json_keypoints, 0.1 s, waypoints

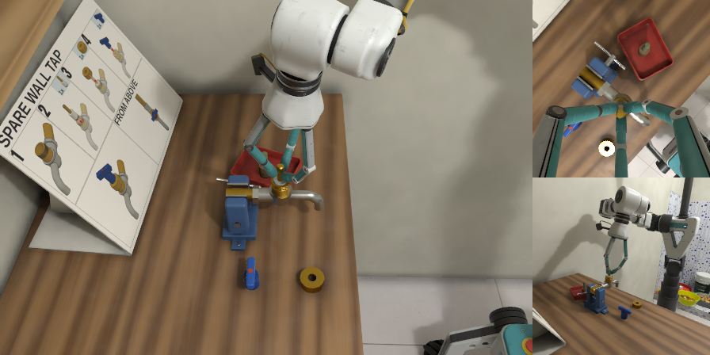R 665 -77 143, 13 -11 -99, -98 -20 -10, 8, tips 0 -11 199, 9 5 199, -8 5 199. Base. Camera 634 507 777, 6 -67 -74, -100 -5 -4
{"arm": {"points": [650.3, -63.5, 260.9, 679.0, -74.3, 144.0, 652.0, -79.7, 141.2], "thumb": [0.0, -11.0, 198.7], "index": [8.8, 4.8, 199.0], "middle": [-8.4, 4.9, 198.6]}, "base": [0.0, 0.0, 0.000]}

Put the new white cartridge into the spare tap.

{"arm": {"points": [650.4, -63.6, 280.9, 682.8, -73.5, 164.4, 648.2, -80.4, 160.8], "thumb": [0.0, -15.3, 198.7], "index": [12.5, 7.6, 199.3], "middle": [-12.4, 7.0, 198.7]}, "base": [-0.2, -0.9, 0.000]}
